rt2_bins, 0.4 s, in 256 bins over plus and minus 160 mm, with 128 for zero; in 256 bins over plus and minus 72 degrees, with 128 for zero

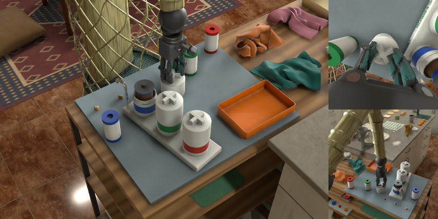R 583 -409 899, -1 0 -100, -16 -99 0, 44. Camera 1242 -1319 1940, -41 53 -74, 81 59 -2

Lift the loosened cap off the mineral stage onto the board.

0 128 127 128 128 128 127 117
